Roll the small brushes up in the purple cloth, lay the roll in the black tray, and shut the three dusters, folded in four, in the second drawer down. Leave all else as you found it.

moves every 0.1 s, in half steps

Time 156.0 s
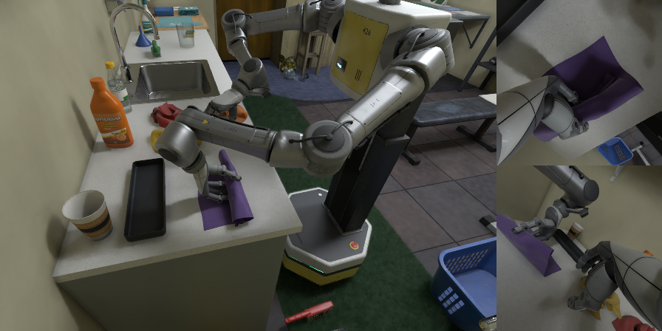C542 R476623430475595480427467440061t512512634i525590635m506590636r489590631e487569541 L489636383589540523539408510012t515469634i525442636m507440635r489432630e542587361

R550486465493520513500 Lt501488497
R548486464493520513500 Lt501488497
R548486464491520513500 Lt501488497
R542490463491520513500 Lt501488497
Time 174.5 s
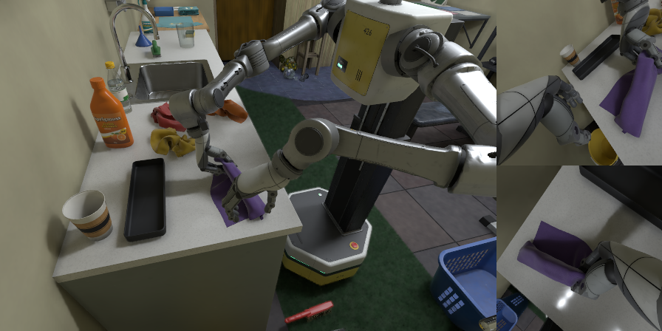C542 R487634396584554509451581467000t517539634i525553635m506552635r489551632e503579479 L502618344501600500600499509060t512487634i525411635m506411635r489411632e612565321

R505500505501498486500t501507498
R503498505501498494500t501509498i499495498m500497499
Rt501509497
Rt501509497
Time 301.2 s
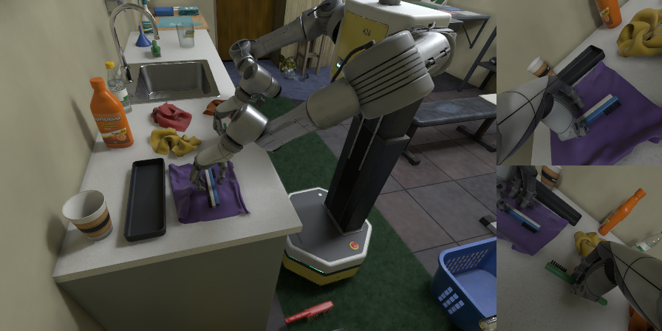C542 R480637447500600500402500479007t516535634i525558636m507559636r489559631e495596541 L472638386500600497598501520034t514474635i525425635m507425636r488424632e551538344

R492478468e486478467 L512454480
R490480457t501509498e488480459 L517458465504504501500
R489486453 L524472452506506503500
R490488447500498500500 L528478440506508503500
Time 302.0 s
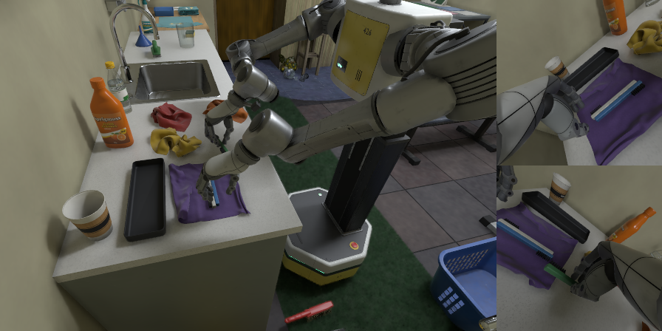C542 R475631426500600500403500477007t516535635i525557636m506560636r489557631e493591522 L481626364496600504599503510031t515473634i525426635m507426635r488426631e574530331

R491496441500498500500 L529492443506508503500t501492498i500503499m500502499
R494498438 L527496444506510501500t500499500i500502500m500501500r500501500
R496500436 L526498448504512501500t500499500i500502500
R496502434498498502500 L524498450504512501500t500496499i500503500m500502500
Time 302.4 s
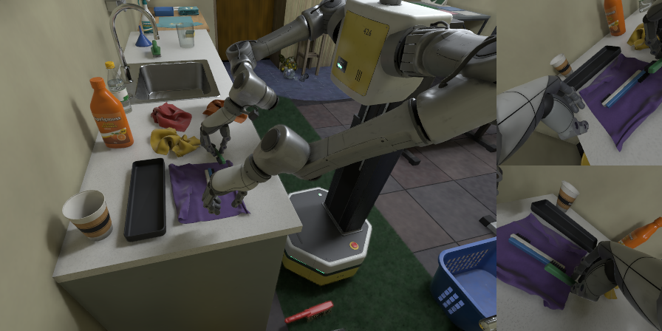C542 R474631412501600501403501476007t516535635i525557636m506559636r489556631e493588509 L487625353495600507600505502025t515469634i525428635m507428635r488427631e584529327

R499502433 L524500452504512501500t500502500i501500500m500500501
R499502433498498502500e515482434 L526502452504514501500i500499500
R498504435 L524500452504512503500t499504501m500499500
R498504447 L520500461502510502500
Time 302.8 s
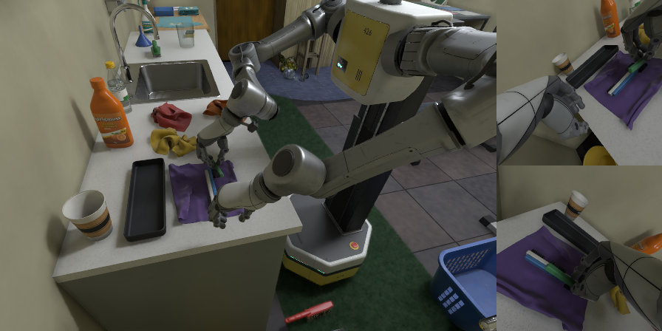C542 R473631398501600500403501475007t516535635i525557636m506559636r489556631e497586496 L491625342495599511600506493027t515471634i525428635m507428635r488427631e590527326

R499502461 L515502472502506500500
R499500482 L508500489
hold
L501502504
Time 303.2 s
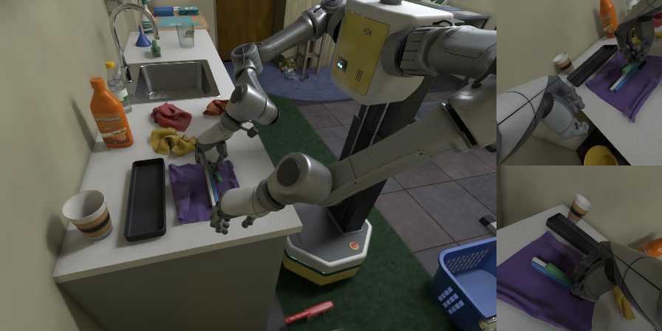C542 R473631394500600500403500475007t516535635i525557636m506559636r489556631e499585491 L492625339495599512599506491027t515471634i525428635m507427635r488427631e591526326

hold
hold
R502502498502500500500
R502506492504502501500
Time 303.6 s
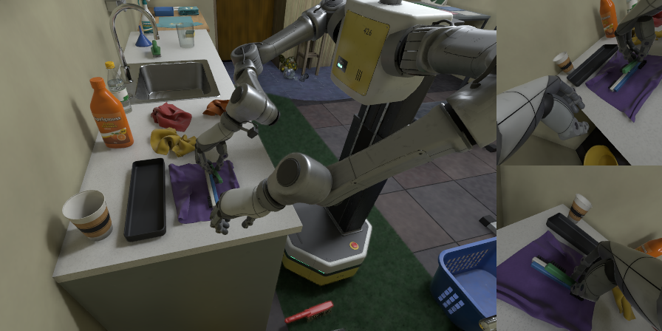C542 R473632393500600501403500475007t516535635i525557636m506559636r489556631e499585490 L493625339495599511599506492027t515471634i525428635m507427635r488427631e591526326

R501508486504506501500
R499512482506508503500
R499512482507508503500t500509498r500501500
R499512482508508502500t500509498
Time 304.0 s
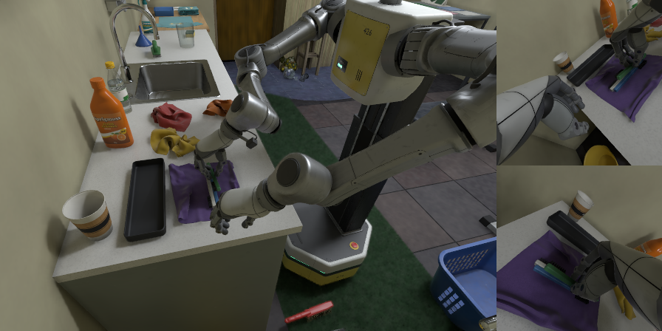C542 R472634389499600506402500480007t516535635i525557636m506559636r489557630e502584483 L493625339495599511599506492027t515471634i525428635m507427635r488427631e591526326

R501514482506506501500t500509498e519482455
R501516482506506503500t500509497e519476457
R501514486506506503500t500509497e519480463
R502516490t500506498i499497500m500497499r500501500e515486472
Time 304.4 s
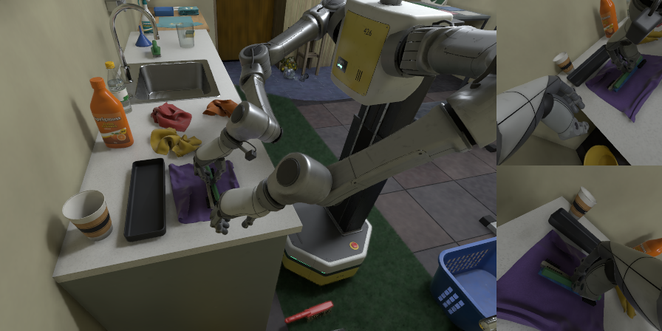C542 R472637386498599510401500485000t517541633i524553634m506557635r489557631e506581475 L493625339495599511599506492027t515471634i525428635m507427635r488427631e591526327

R503516494t500504499e509490483
R500514498t500503499e505488487
R502514500t500503500i500498499e504492491
Rt500503499
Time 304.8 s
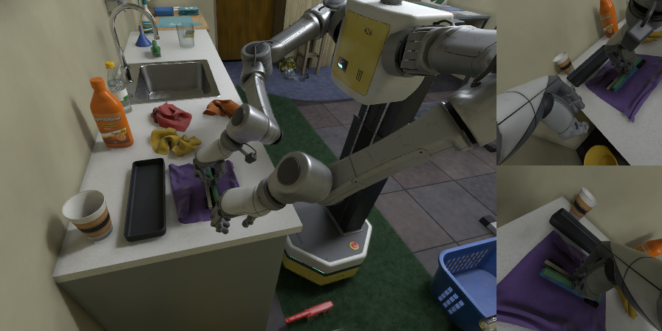C542 R472637385498599510401499485000t517542633i524552635m506556635r489558631e507579473 L493625340495599511599506492027t515471634i525428635m507427635r488427631e591526327

Rt499503499r500501500 L500502500500502500500
L502502502
hold
Rt500503500
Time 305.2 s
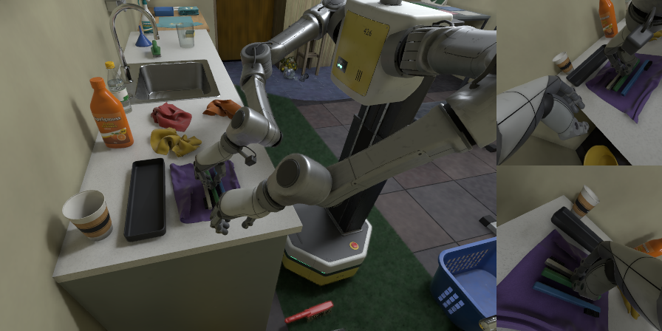C542 R472639384498599510401500485000t517542633i524552634m506555634r489559631e507579473 L493626339495599512599506491027t515471634i525428635m507427635r488427631e590526327

Rt500503500
Rt500505499
Rt500504499r500501500
Rt500505499i499497499m500499500
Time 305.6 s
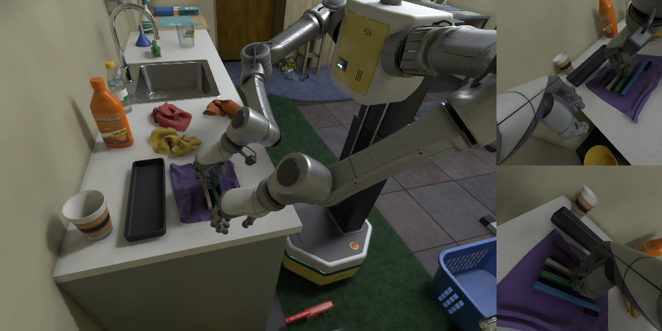C542 R472639384498599510401500485000t517543633i525554635m506555634r489560631e507579473 L493625339495599512599506491027t515471634i525428635m507427635r488427631e591526327

R503496505496498499500t499501500i499500500m501502501r500503501
R506490509492492498500t497488501i501512502m501514502r500512502
R506486513488488498500t496474501i503526501m501526501r500525501
R506486513484486497500t495471500i501537501m500529500r500520500
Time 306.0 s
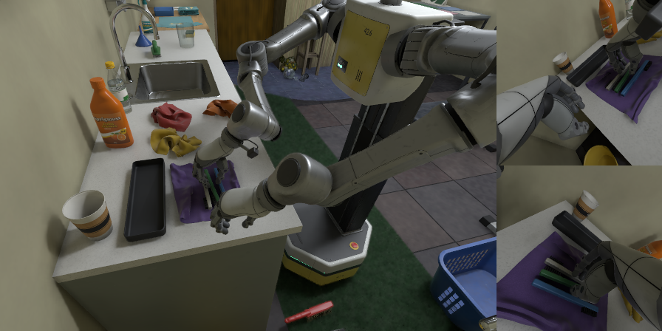C542 R473637385499600504402500479030t515526635i526572637m507574636r489578632e504580478 L493625339495599512599506491027t515471634i525428635m507427635r488427631e591525327

R506488511488488498500i499523499m499519499
Ri498511498m499511499r500509499
Ri499501499 L502502500
Rm500502500
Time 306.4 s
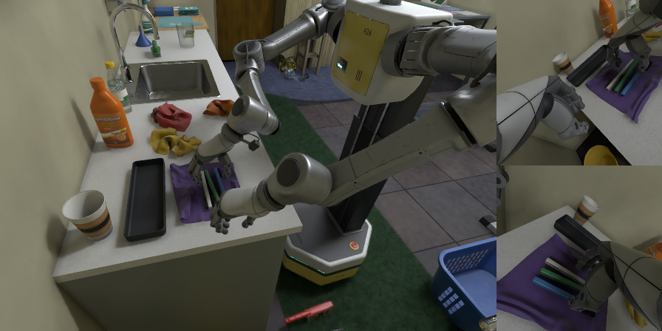C542 R473636386499600500403500475061t512512634i525589635m506589635r489590631e501580483 L493625339495599512599506491027t515471634i525428635m507427635r488427631e591526327

hold
hold
hold
hold
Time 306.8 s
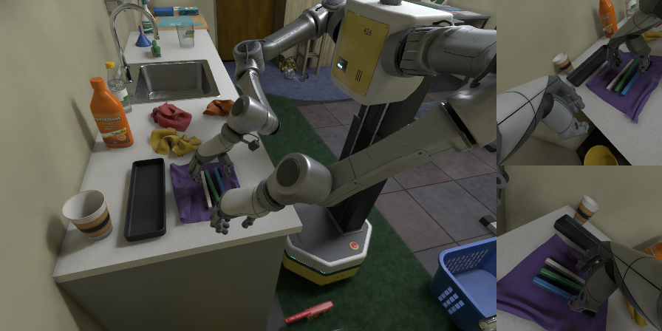C542 R473636386500600500403500475061t512512634i525589636m506589635r489590631e501580483 L493625339495599512599506491027t515471634i525428635m507427635r488427631e591526327

hold
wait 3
R502504502498498500500t500497500i500503500m500503500r500503500
R502508502498496500500t499495500i500505500m500505500r500505500
R504512503498494500500
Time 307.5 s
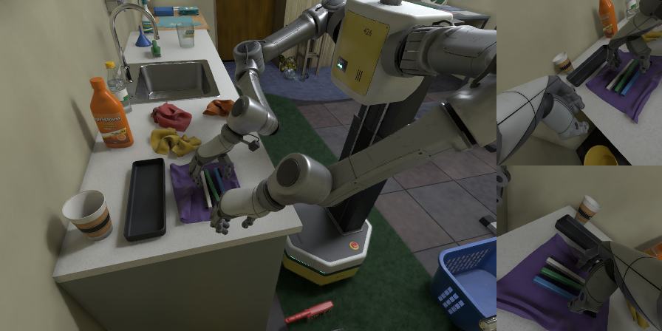C542 R473637386500600500404500473068t512509634i525593636m506593635r488594631e501581483 L493625339495599512599506491027t515471634i525428635m507427635r488427631e591526327

R504514501500494500500
R504514503
R502514502
R502516502
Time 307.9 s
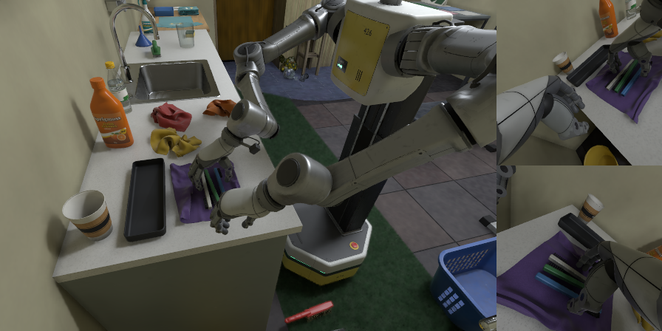C542 R474640386500600500404500471071t512507634i525594636m506594635r488595631e501582484 L493625339495599512599506491027t515471634i525428635m507427635r488427631e591526327

R502516502
R502512502
R502508502
hold
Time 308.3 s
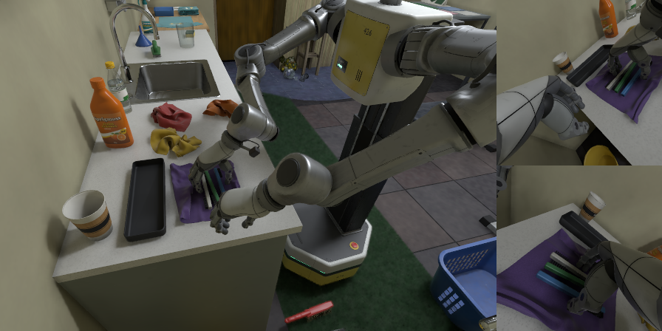C542 R474642386500600500404500471071t512507634i525594636m506594635r488595631e502584484 L493625339495599512599506491027t515471634i525428635m507427635r488427631e591526327

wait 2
R504500503t501504500i500497500m500497500r500496500
Rt501506500i500494500m500495500r500495500
R504502503i500496500r500495500
R505502505t501506500i500495500m500494500r500494500
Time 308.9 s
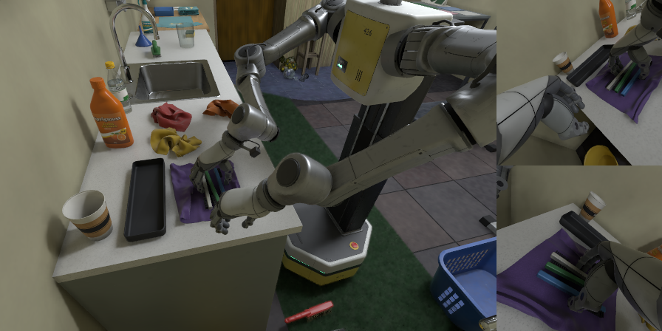C542 R474642386500600500404500471061t512512634i525590636m506590635r489590631e502584484 L493625339495599512599506491027t515471634i525428635m507427635r488427631e591526327

Rt501507500i500494500m500493500r500492500
R504500503t501509500i500491500m500490500r500494500
R504500503t501503500i500495500m500495500r500495500
R506500503t501503500i500494500m500495500r500495500
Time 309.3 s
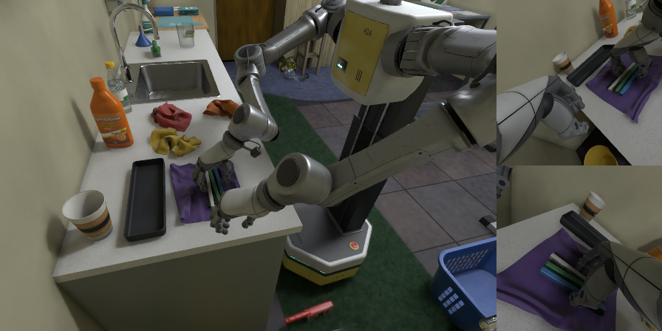C542 R475642386500600500404500471045t514520634i525582636m506581635r489583631e502584484 L493625339495599512599506491027t515471634i525428635m507427635r488427631e591526327

Rt500503500i500494500m500495500r500495500
R504500503i500494500r500495500
Rt501503500i500495500m500496500r500495500
Rt500501500i500498500m501500500r500496500
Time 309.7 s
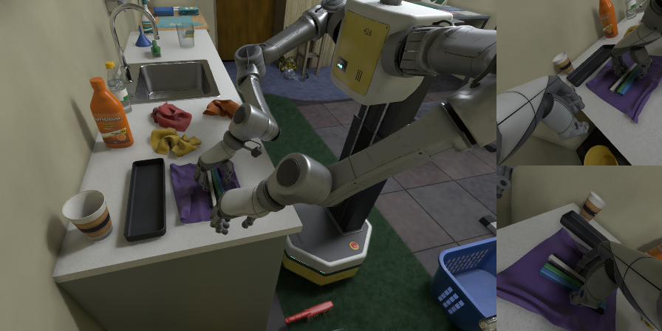C542 R475642386500600500404500471038t514522634i525576636m506576635r489576631e502584484 L493625339495599512599506491027t515471634i525428635m507427635r488427631e591526327

Rt500505499i500497499m500499500r500495500
Rt501510498i499495498m500498499r500496500
Rt501512498i499494498r500499500
Rt501512498i499493499m500497499r500498500
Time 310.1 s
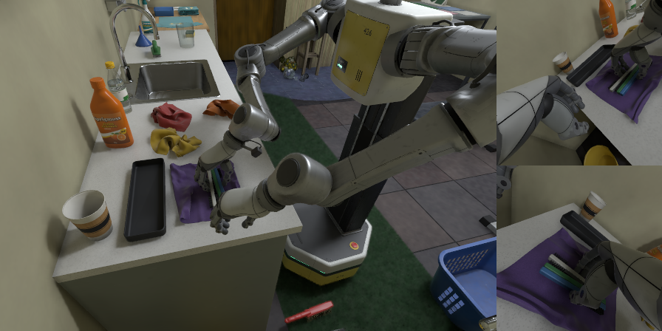C542 R475642386500600500404500471036t514523634i525576635m506575635r489573631e502584484 L493625339495599512599506491027t515471634i525428635m507427635r488427631e591526327

Rt501511498
Rt500511498r500498499
Rt500511498i500492498r500497499
Rt500511498
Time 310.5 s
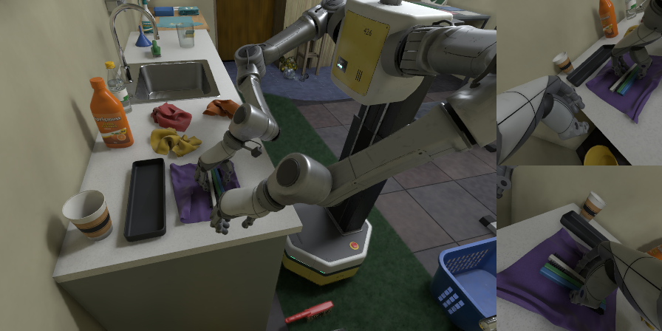C542 R475642386500600500404500471036t514523634i525575636m506575635r489573631e502584484 L493625339495599512599506491027t515471634i525428635m507427635r488427631e591526327

Rt500509499i500495499m500498500r500499500
Rt500503500i499499500m500499500
Rt500500499i499501500m500501500r500501500
Rt500500499
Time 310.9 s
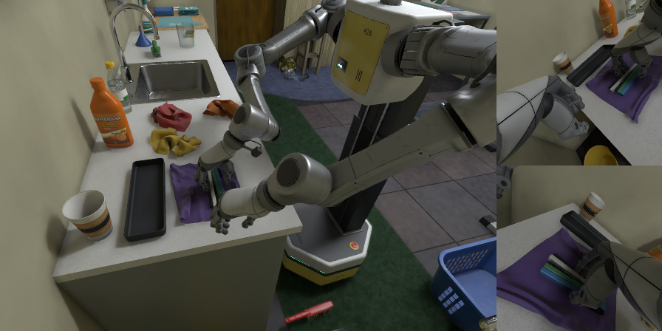C542 R475642386500600500404500471038t514522634i524576636m506576635r489574631e502584484 L493625339495599512599506491027t515471634i525428635m507427635r488427631e591526327

Rt500499500i500501500m500502500r500502500
Ri500501500
Rt500497500i500504500m500503500r500503500
Rt499497500i500504500m500504500r500504500
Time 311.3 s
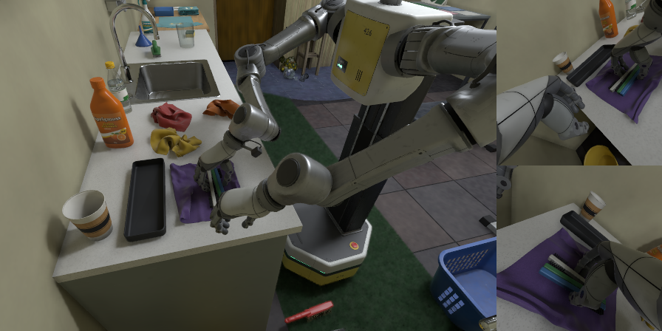C542 R475642386500600500404500471043t514520634i524579636m506578635r488577631e502584484 L493625339495599512599506491027t515471634i525428635m507427635r488427631e591526327

Ri500504500m500504500r500504500
Rt500499500i500503500m500503500r500506500
Rt500501500m500502500
hold
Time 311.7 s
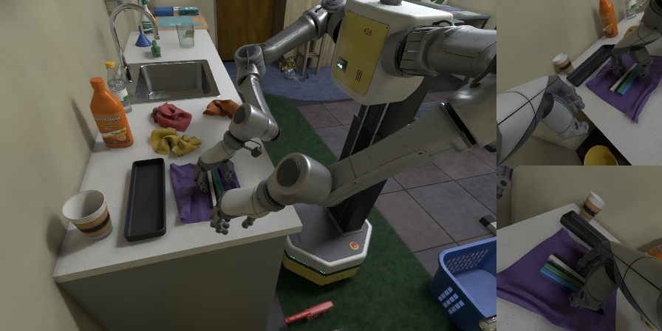C542 R475642386500600500404500471048t513519634i524583636m506582635r488583631e502584484 L493625339495599512599506491027t515471634i525428635m507427635r488427631e591526327

hold
R503490505 L503502507498498500500
R503478507t500502500i501498500m500498500r500498500 L504502509t500499500i500501500m500502500r500501500
R504468513t501505500i501494500m500495500r500494500e487476506 L508504514498496500500t501496500i500504500m500505500r500504500
R506466520500500498500t501508500i500491500m500492500r500491500 L508504520498496500500r500504500
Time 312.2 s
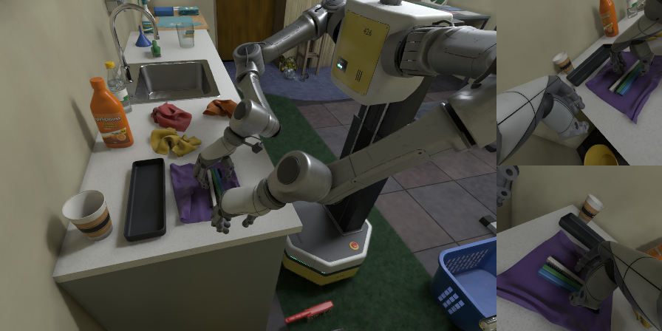C542 R475638387500600500404500471043t514521634i525581636m506580635r488581631e500582485 L493626340495599511600505492025t515470634i525429635m507429635r488428631e591526326

R510470531498498498500t502510500i500489500m500490500r500490500 L511506529498494498500t500499500i501500500m499500500
R513478539498496500500t502510500i500494500m500493500r500495500 L510508532498490500500t500495499i500502500m500501500
R515488548t500503500i500494500m500495500r500495500 L512510535498490500500t500499500e503512496
R517492550498498500500t500502500m500496500r500496500 L514510535498490500500t500498500
